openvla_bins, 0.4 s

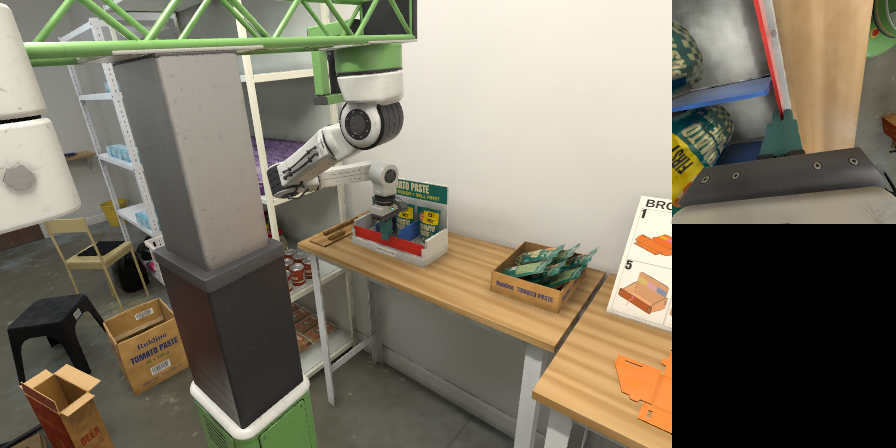R 176 41 1338, 9 92 39, -72 33 -62, 3. Base. Camera 631, -9 -92 -38

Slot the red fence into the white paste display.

128 129 128 128 127 128 54 128 128 128
